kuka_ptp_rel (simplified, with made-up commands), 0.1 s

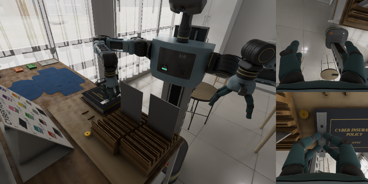R joints 87 76 -87 134 -91 91 -23, 352 -256 100, 0 0 -100, -18 -98 0, 5, tips 18 -11 130, 19 11 130, -19 11 129, -19 -11 130. L joints 127 91 -94 141 -63 111 -36, 273 298 234, 0 0 -100, 0 -100 0, 112, tips 19 66 131, 19 -66 131, -19 -66 131, -19 66 131. Torso joints 633. Base. Camera 854 209 576, -72 -42 -55, -53 85 5

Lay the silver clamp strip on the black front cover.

R: PTP_REL {A1 -0.35, A2 -0.12, A3 -0.15, A4 -0.32, A5 0.06, A6 -0.46, A7 -0.29}
R: GRIP(0.1)
